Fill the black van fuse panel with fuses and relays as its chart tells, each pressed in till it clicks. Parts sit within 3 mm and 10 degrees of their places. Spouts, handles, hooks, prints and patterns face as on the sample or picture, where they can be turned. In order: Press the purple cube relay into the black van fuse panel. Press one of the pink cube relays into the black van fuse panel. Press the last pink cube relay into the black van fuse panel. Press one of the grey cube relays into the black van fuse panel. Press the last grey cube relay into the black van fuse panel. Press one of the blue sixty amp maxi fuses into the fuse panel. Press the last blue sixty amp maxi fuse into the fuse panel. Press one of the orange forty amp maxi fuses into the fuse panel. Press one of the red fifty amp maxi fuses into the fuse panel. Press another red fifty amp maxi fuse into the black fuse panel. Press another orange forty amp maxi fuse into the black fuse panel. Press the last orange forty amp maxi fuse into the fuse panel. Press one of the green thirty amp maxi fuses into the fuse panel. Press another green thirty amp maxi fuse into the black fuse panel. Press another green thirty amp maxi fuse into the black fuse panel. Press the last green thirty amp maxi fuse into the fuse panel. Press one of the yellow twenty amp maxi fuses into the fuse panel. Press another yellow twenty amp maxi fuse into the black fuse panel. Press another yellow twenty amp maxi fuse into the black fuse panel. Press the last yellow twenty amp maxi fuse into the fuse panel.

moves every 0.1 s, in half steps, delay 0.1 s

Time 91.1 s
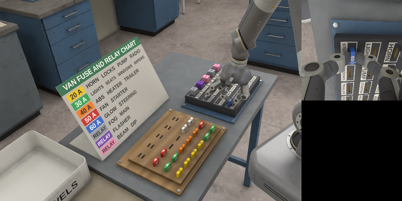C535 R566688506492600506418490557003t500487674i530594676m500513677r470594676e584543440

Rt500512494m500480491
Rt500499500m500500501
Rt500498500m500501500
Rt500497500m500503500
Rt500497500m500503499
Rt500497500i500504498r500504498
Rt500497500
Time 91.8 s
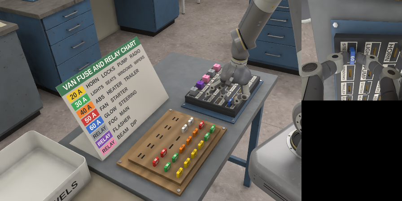C535 R566688506492600506418490557010t500483675i530595676m500517677r470594676e584543440

R500498500t500497500i500512494r500512494
R500486500t500497501i500515491m500502501r500515492
R498472499t500497501i500516490r500520488
R487454489i500514491m500502501r500517489
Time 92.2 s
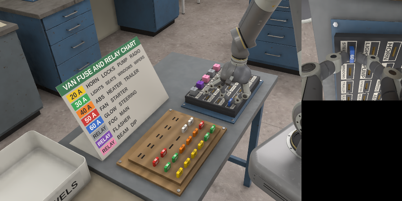C535 R566685506492599506419490557015t500480675i530609668m500518677r470610668e585542437

R472444477i500510493r500513490
R451458459i500508495r500508494
R432482441i500507494r500505496
R423498431t500499500
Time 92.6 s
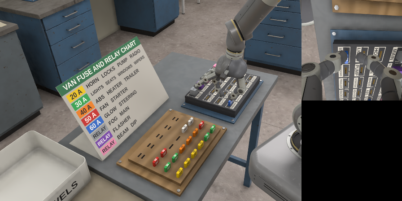C535 R555676497492599506419490557016t500479676i530622659m500519678r470624657e588539427

R421502431i500502498
R421500431
R421502431i500503497
R421502431i500505496
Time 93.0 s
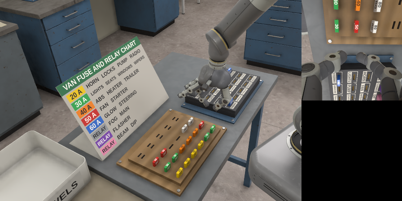C535 R537677482492600506418490557017t500478676i530621661m500519678r470625657e585538422

R423502431
R423500431
R421500431
R421502431
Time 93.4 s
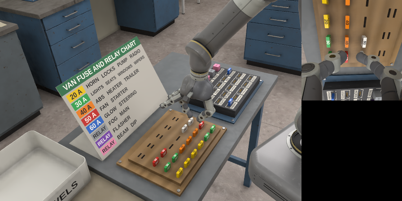C535 R520677467492600506419490557017t500478676i530623659m500519678r470625657e581539420

R421502431
R421502431
R425506432
R431522439
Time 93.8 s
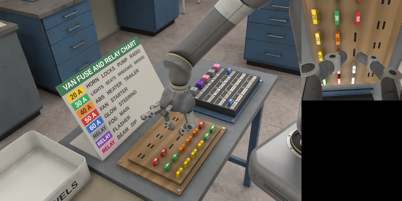C535 R502678451493600506418490557017t500478676i530623658m500519678r470625657e573541418

R442540449
R463552467
R485554488
R498544499
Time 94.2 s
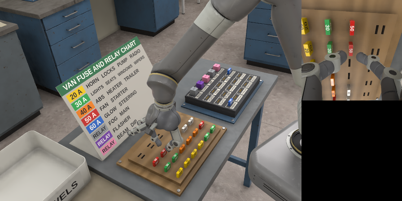C535 R493688444493600506418491557017t500478676i530623658m500519678r470625657e561546419

R502530501
R502514501
R502504501
hold
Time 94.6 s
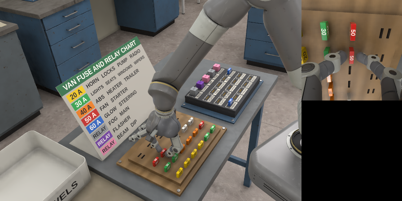C535 R493693444492600506418490557017t500478676i530623658m500519678r470625657e558547421

hold
Rt500502500m500498500
Rt500504500m500496500
hold
Rt500504500m500496500
Rt500504500m500496500
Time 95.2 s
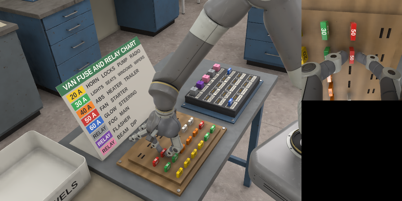C535 R493693444492600506418490557011t500481676i530623658m500516678r470625657e558547421

Rt500504500m500496500
Rt500504500m500496500
Rt500509497i500500499m500486494r500499501
Rt500521489i500497502m500467481r500496504
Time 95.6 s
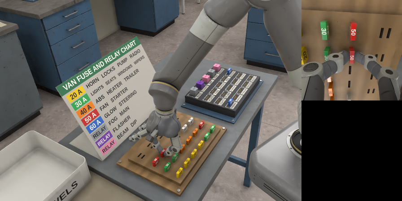C535 R493692444492600506418490557005t500485676i530623659m500513678r470625657e558547421

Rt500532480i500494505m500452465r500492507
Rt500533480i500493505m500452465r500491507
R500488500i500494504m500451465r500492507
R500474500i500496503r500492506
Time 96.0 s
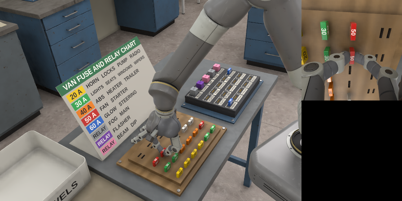C535 R493692444492600506418490557001t500487674i530610669m500512677r470615665e559547420

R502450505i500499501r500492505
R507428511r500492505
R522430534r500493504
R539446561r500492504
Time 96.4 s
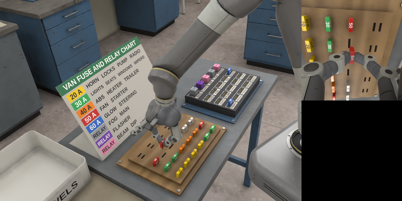C535 R496678447491599506418490557001t500487674i530609670m500512677r470606671e569542418

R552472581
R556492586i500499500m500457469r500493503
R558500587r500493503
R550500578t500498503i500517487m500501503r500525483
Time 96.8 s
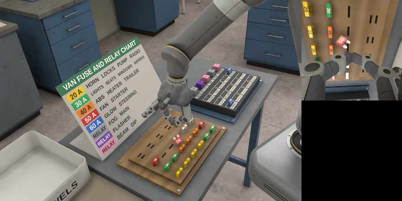C535 R508675466492599506418490557000t500490673i530607671m500506675r470598674e576540421

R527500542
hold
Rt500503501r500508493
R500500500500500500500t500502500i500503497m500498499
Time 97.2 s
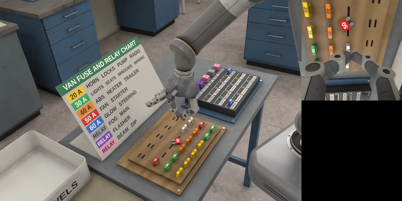C535 R511675471492600506418490557000t500488676i530623659m500509678r470624657e577540423

R501500498t500499500m500501499
R502500490t500494500m500506500
R499500480t500490500i500503497m500510500
R499500474i500504496
